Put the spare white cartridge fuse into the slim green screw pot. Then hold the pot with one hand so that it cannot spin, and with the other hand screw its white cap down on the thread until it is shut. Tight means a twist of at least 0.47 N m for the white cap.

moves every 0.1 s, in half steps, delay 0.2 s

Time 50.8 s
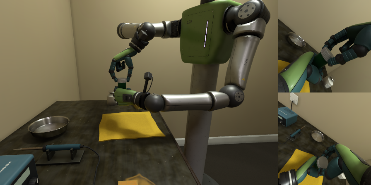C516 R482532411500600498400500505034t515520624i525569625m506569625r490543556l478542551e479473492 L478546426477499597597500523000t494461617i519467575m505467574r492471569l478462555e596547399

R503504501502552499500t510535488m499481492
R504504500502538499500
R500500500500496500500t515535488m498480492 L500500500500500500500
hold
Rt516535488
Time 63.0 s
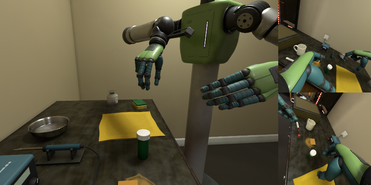C516 R511530376500600500442500419059t515510624i524584625m506584625r490540566l478539559e489481475 L550525344443550565575500566096t516513623i521395625m504393625r488393622l472395602e669514370

done
